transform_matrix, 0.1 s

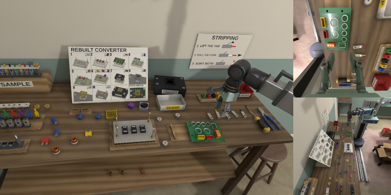R 400 -448 137, -1 0 -100, 0 -100 0, 45. Base. Camera 913 154 753, -18 -74 -64, -98 16 9
matrix: 1.000 0.003 -0.005 0.400 0.003 -1.000 -0.001 -0.448 -0.005 0.001 -1.000 0.137; gripper: 0.045
base: 0.000 0.000 0.000

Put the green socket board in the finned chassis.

matrix: 1.000 0.003 -0.009 0.401 0.003 -1.000 0.001 -0.448 -0.009 -0.001 -1.000 0.136
base: -0.025 -0.001 0.000
